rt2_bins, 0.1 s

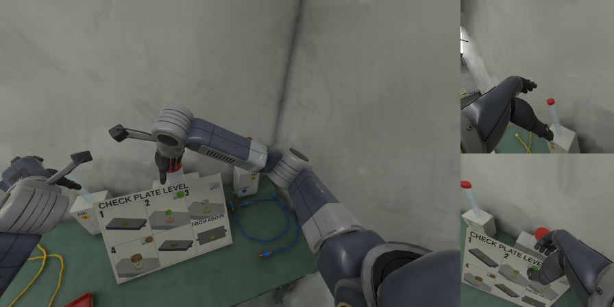R 524 64 348, -7 26 -96, 100 0 -8, 46, tips 15 18 124, 21 78 125, 4 79 125, -12 78 122, -27 79 109. L 562 330 389, 67 14 -73, -47 -67 -57, 96, tips 15 12 123, 21 -106 124, 4 -106 125, -13 -107 122, -28 -104 102. Base. Camera 117 -25 704, 76 -24 -61, -30 -95 0

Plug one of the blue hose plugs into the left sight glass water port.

0 132 131 126 122 139 131 139 128 129 128 128 129 128 128 130 128 128 128 128 128 128 128 128 128 128 128 128 128 0 128 128 128 128 128 128 128 128 128 128 128 128 128 128 128 128 128 128
